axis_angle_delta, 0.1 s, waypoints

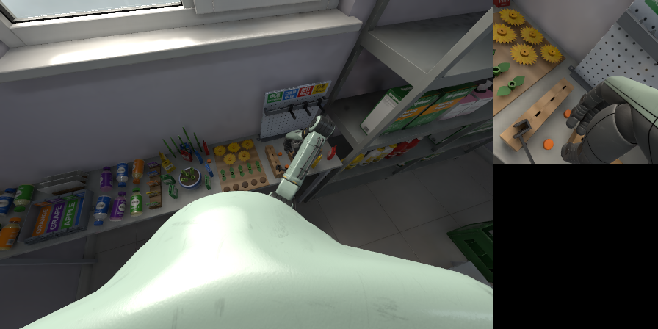R 538 -309 968, -21 -7 -97, 94 26 -22, 24, tips 20 35 149, 30 78 150, 8 78 149, -14 48 80. Base. Camera 96 -10 1679, 50 -7 -87, -14 -99 0

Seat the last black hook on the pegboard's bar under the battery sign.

position: -2.1 0.0 -1.5; rotation: 0.66 -0.29 -0.69 15.8; gripper: 2.4; thumb: 0.0 0.0 0.0; ring: 0.0 0.0 0.0
base: 0.0 0.0 0.0
